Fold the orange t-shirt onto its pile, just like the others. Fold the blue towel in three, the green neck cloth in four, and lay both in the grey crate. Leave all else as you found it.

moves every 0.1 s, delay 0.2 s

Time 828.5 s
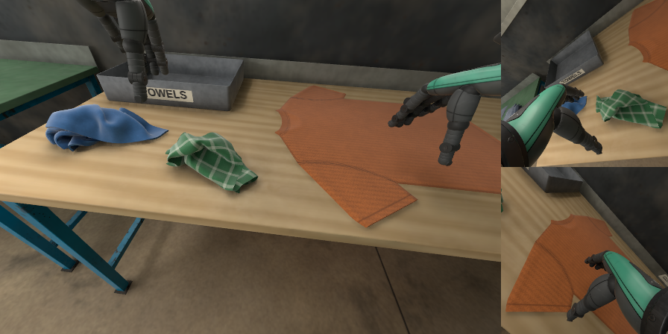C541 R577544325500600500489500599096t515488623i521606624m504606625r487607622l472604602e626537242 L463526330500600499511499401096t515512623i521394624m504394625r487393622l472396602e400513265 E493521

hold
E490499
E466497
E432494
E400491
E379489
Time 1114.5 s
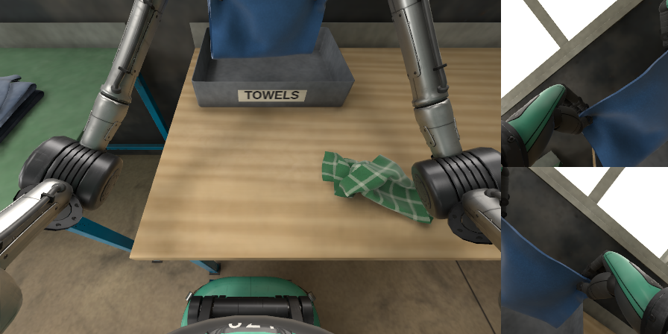C556 R539536398491575566490434574000t516539625i522554627m503554629r488547621l473549609e579566287 L484538398509575566489566426001t517463625i522446627m503448628r487453622l472451609e433565291 E500545

R499509533507500501500 L501508533507500499500e506486507
R500510532507500501500 L499510532507500499500e511489506
R499512530506500501500 L499512531506500498500e516491506
R499514527506500500500 L500513527506500498500
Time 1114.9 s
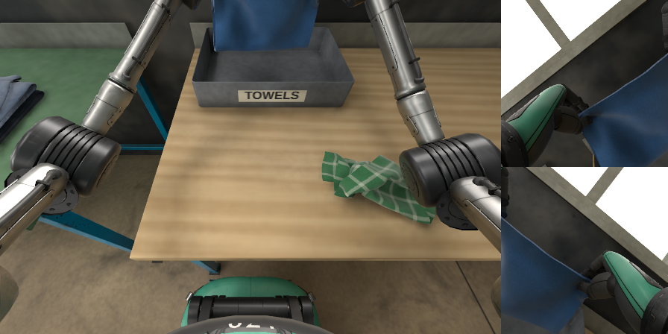C556 R539540413489568572491427568000t516539625i522554627m503554629r488547621l473549609e574563290 L484541413511568572490573433001t516463625i522446627m503448628r487453622l472451609e434559295 E500545

R499514523506500500500 L500514523506499499500
R499514518505500501500 L500514519
R499515515503500501500 L501516515503500499500
R500517512502500500500 L500517512503500499500
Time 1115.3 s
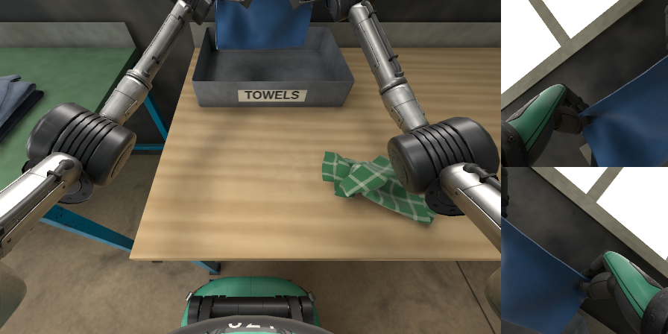C556 R539545425489562577491422562000t516539625i522554627m503554629r488547621l473549609e567558294 L483546425511562577491578438001t516462624i522446627m503448628r487453622l472451609e442555297 E500545

R500519510502500500500 L500520510503500500500
R500519508502500500500t504540478 L500519508
R499516506502500500500 L500517506501500500500e516491501
R500510503 L501510502e509493501
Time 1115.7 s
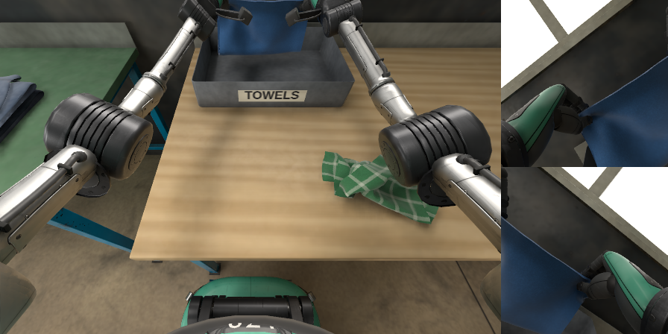C556 R539553430489560579492420559000t516539625i522554627m503554629r488547621l473549609e563555296 L484554431512559580491580441001t516462624i522446627m503448628r487453622l472451609e450552298 E500545

Le503498500
hold
hold
hold
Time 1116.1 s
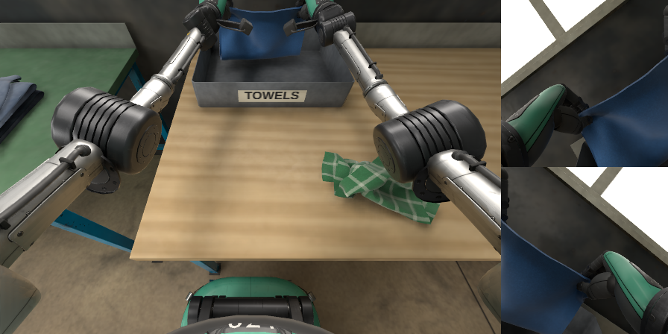C556 R539557432489559580492419558000t516539625i522554627m503554629r488547621l473549609e560553296 L484558432512559580491581442001t516462624i522446627m503448628r487453622l472451609e454549298 E500545

hold
hold
L499498500
hold
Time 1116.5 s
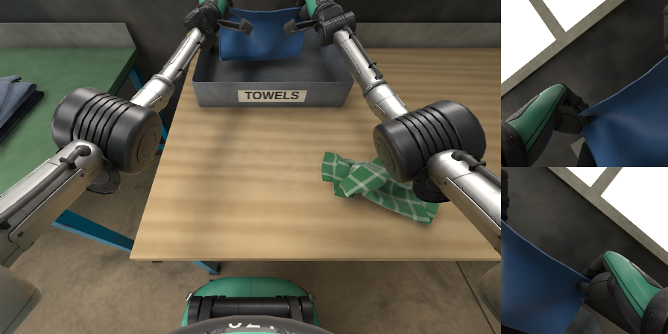C556 R539557432489559580492419558000t516539625i522554627m503554629r488547621l473549609e560553296 L484558432512559580491581442001t516462624i522446627m503448628r487453622l472451609e454549298 E500545

hold
L500499499
hold
hold
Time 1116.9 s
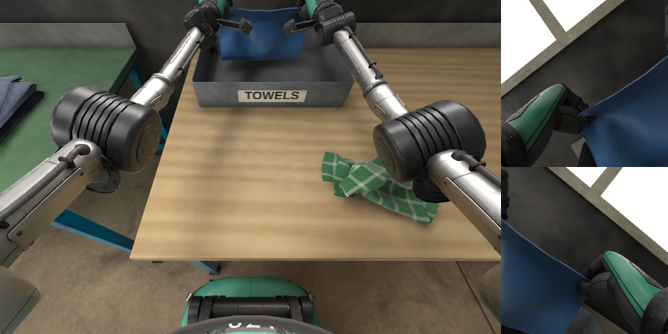C556 R539557432489559580492419558000t516539625i522554627m503554629r488547621l473549609e560553296 L484558432512559580491581442001t516462624i522446627m503448628r487453622l472451609e454549298 E500545

hold
hold
hold
hold
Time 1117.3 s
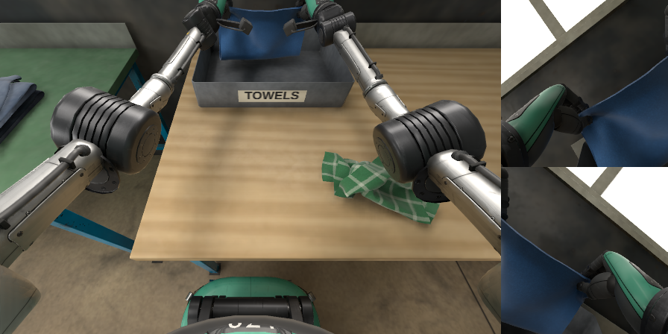C556 R539557432489559580492419558000t516539625i522554627m503554629r488547621l473549609e560553296 L484558432512559580491581442001t516462624i522446627m503448628r487453622l472451609e454549298 E500545

hold
hold
hold
hold
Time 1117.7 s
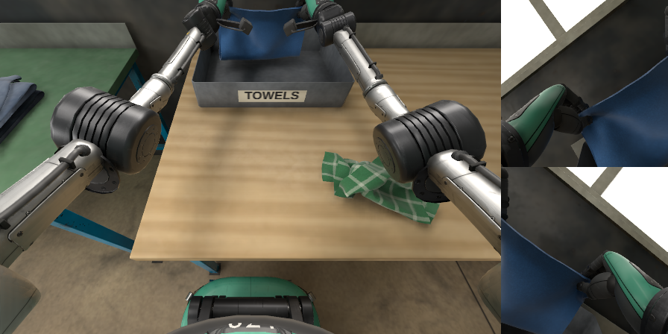C556 R539557432489559580492419558000t516539625i522554627m503554629r488547621l473549609e560553296 L484558432512559580491581442001t516462624i522446627m503448628r487453622l472451609e454549298 E500545

hold
hold
hold
hold
hold
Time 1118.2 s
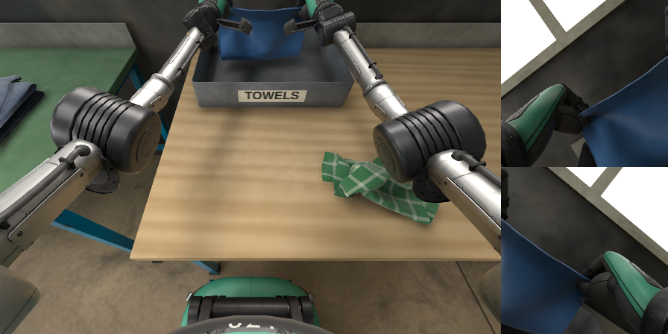C556 R539557432489559580492419558000t516539625i522554627m503554629r488547621l473549609e560553296 L484558432512559580491581442001t516462624i522446627m503448628r487453622l472451609e454549298 E500545

R500504500 L499504500
R501510501499500500500 L499510501499499500500
R501512501498500500500e499497502 L500513500498499500500e506496501
R501512501498500500500e498495501 L499512501e506491501
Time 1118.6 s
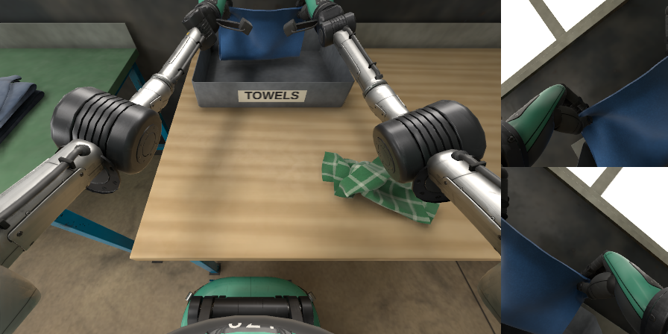C556 R539558432489559580492419558000t516539625i522554627m503554629r488547621l473549609e560553296 L483559432512559580491581442001t516462624i522446627m503448628r487453622l472451609e454549298 E500545

R500507499498500500500 L501507499498500500500e504492500
R500511497496500499500 L501510497496500501500e500498501
R501508497496500499500 L500506498496500501500e496501501
R501507496495500499500 L496505498496499501500e490506500
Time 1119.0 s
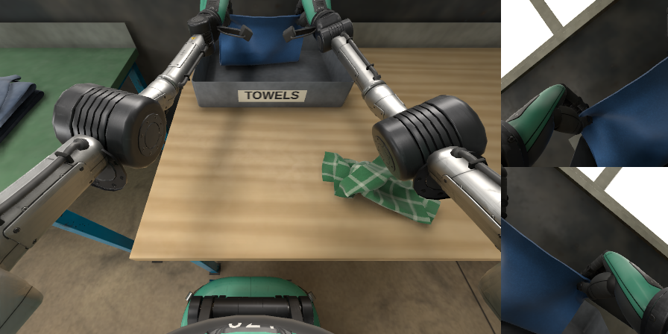C556 R539563432489562578492421561000t516539625i522554627m503554629r488547621l473549609e559552297 L483564432511561578492579439001t516462624i522446627m503448628r487453622l472451609e457547298 E500545

R499508493494500499500 L498508494495500501500e482513499
R499508491494500499500 L501510491493501501500e479514498
R501509489492500499500 L502512488491501500500e480512498
R500511487491500499500 L502512487490500500500e482509498
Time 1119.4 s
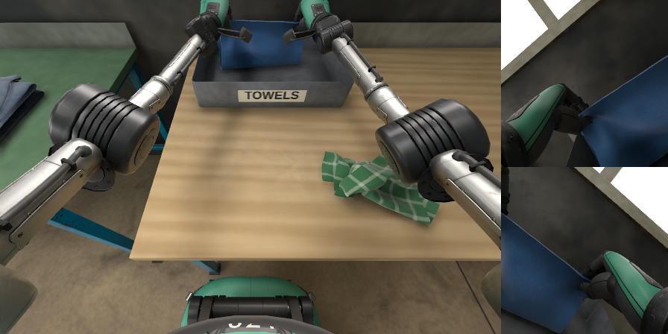C556 R539567430490567573491426567000t516539625i522554627m503554629r488547621l473549609e562554296 L482567431510566574491575434001t516463625i522446627m503448628r487453622l472451609e452550298 E500545

R500511486490500499500 L501511486490500501500
R500513485489500499500 L501513485489500502500
R500511485489500498500 L500512484489500501500
R500512484489500498500 L500511484488501501500
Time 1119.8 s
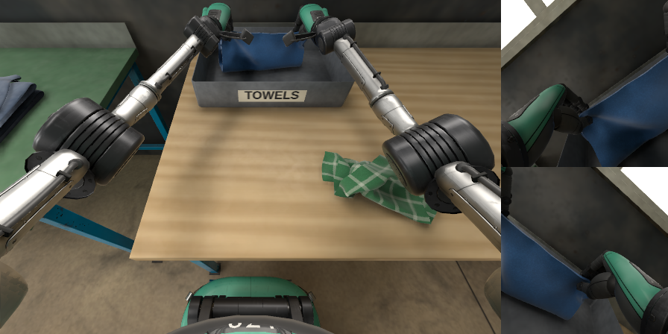C556 R539572424491577564490436576000t516539625i522554627m503554629r488547621l473549609e566558294 L483573425509576564490565425001t516463625i522446627m503448628r487453622l472451609e444554297 E500545

R500511484489500498500 L500512484488501502500
R500511485488500498500 L501511484489500502500
R501511485488500499500 L500511485488500501500
R500510486489500499500 L500510486488500501500
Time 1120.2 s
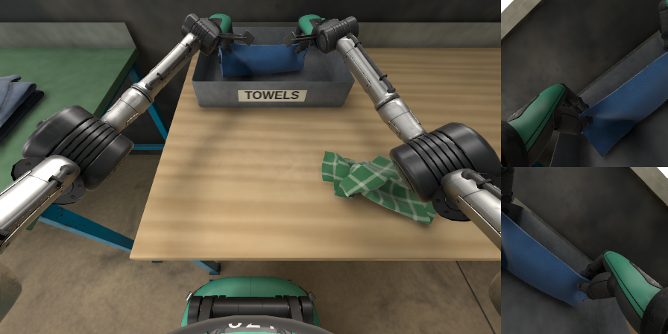C556 R539578417493586550488449585000t516539625i522554627m503553629r488547621l473549609e570560292 L483579417507586550488551415001t516463625i522446627m503448628r487453622l472451609e440556296 E500545

R500510487489500498500 L501509487489500502500
R500510487489500498500 L501509488489500502500
R500509488490500499500 L501509488489500501500
R500509489490500499500 L500509488490500501500
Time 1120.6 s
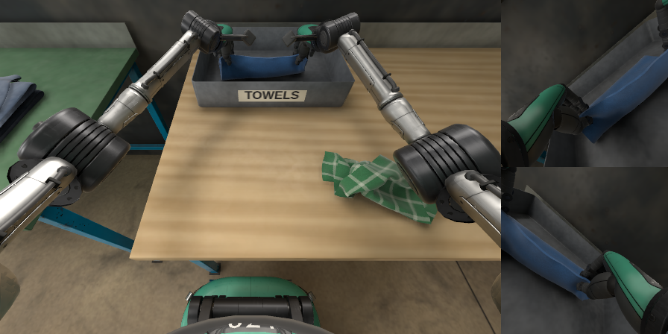C556 R539583411495593535487464593000t516539625i522554627m503553629r488547621l473549609e571560292 L483584411505593535487536407001t516464625i522447627m503448628r487453622l472451609e438556296 E500545

R500508490490500499500 L500509489491500501500
R500507491491500498500 L500508491491500501500
R500507491492500498500 L500507492491500501500
R500507492492500499500 L500507492492500501500
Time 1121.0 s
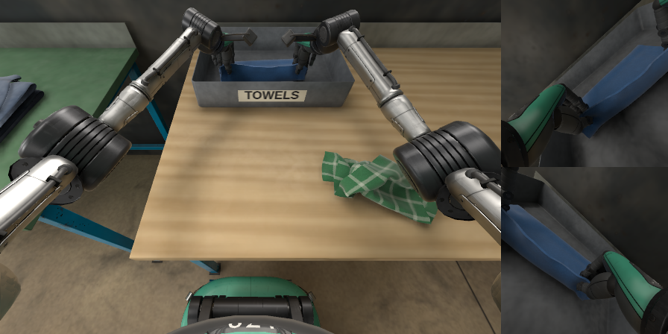C556 R539588405497598519486481597000t516538625i522554627m503553628r488547621l473549609e570559293 L483589405503598520487520403001t516464625i522447626m503449627r487453622l472451609e440555296 E500545

R500506493492500499500 L501506493493500501500
R500505494494500499500 L500505494493500501500
R500503496496500499500 L500503495495501501500
hold
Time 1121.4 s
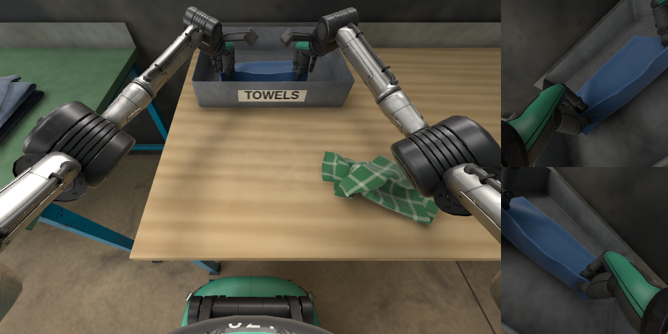C556 R539591401498600509486491599000t516538625i522554627m503552628r488547621l473549609e569558294 L483592401502600510487510401001t516464625i522447626m503449627r487453622l472451609e441554297 E500545

R500499499
hold
hold
hold
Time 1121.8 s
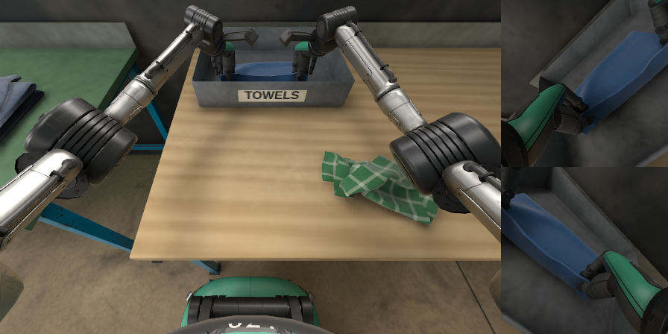C556 R539592400499600506486494599000t516538625i522554627m503552628r488547621l473549609e568557294 L483593400501600505486506401001t516464625i522447626m503449627r487453622l472451609e442553297 E500545

R500501499499500500500 L500500498499499500500
R500502497498500500500 L500501496
R500502496498500500500 L499502495498500501500
R500502496498501500500 L499502495497500501500
R500502496498501500500 L500502494
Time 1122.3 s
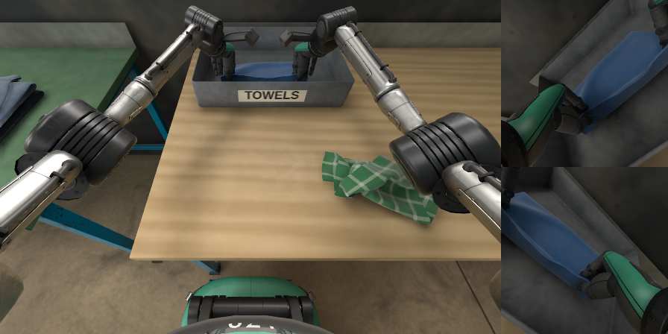C556 R539593400499600504486496599000t516538625i522554627m503552628r488547621l473549609e568557294 L483594399501600505486505401001t516464625i522447626m503449627r487453622l472451609e442554297 E500545

R501503496497500499500 L500502494498500500500
R501503497 L499502494498500500500
R500502497498500500500 L499501496498500500500
hold
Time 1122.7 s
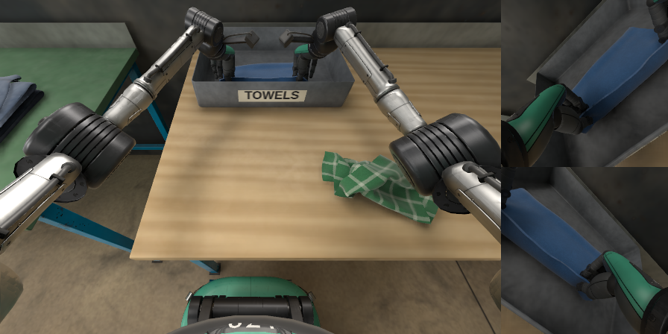C556 R539593398500600501487499599000t516538625i522554627m503552628r488547621l473549609e568558294 L483595397500600501486501401001t516464625i522447626m503449627r487453622l472451609e441555297 E500545

L500500499
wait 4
Rt503536481i497478490m502487492r499503501l499503501 Lt503465482i497522490m502511493r500497500l499498500
Rt501514493i498496497m501502496r499512501l497514502 Lt500485493i499502498m501496497r500489501l498489502
Rt499488499i499515500m501516499r499521501l498526501 Lt499510499i500482500m501485498r498472502l499477501
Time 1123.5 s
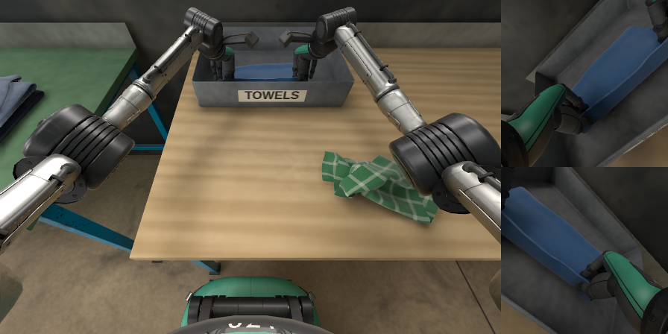C556 R539594397500600500487500599000t516538625i522554627m503552628r488547621l473549609e568557294 L483595396500600500486500401001t516464625i522447626m503449627r487453622l472451609e441555296 E500545

R501501499t499477500i500520500m501522499r500522500l501525499 Lt499520500i500477499m500477499r499475500l501476500
Rt499475500i500519499m501520499r501513499 Lt499524501i499479498m501479499r502482498
Rt500486500i500517497m501516498r501510499l502507499 Lt499514500i499489499m500488500r502493498l502491499
Rt500497499m501511498r500507499 Lt500504500i500498500m500497500l501495499
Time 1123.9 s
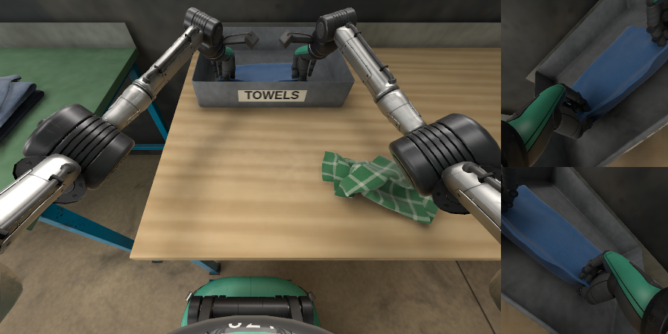C556 R539594397500600499487501599023t515529624i521566627m503567626r487567623l471573610e569558294 L483595396500600500486500401024t516472624i522432626m504434625r486429624l471430611e441555296 E500545

Rt500501500i500502500m500502500r500505500 Lt500499500
Ri500496501m500497501
Rt500507500i500497501m500500501r500499500
R500499499t501515498i500495500m500499500l500499500 L500499499
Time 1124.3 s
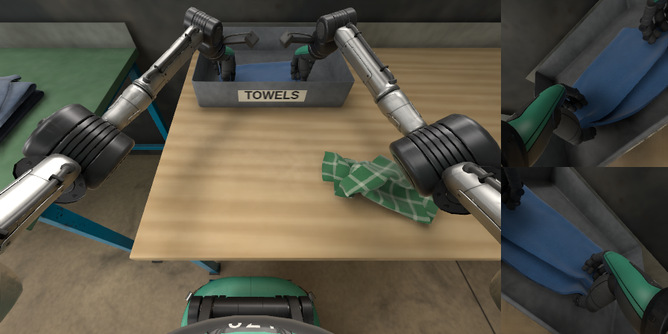C556 R539594397500600499487501599051t515516624i521582624m504582624r487578621l473580609e569558294 L483595396500600500486500401047t515485624i521422626m504422625r488422622l473420609e441555296 E500545

R500499498t501520496i500493499m500498499
Rt501511498i500494500m500497500r500498500l500497500
R500499499t500502500m500497500r500496500l500496500
Rt499497502r500495500l500496500 L500499499
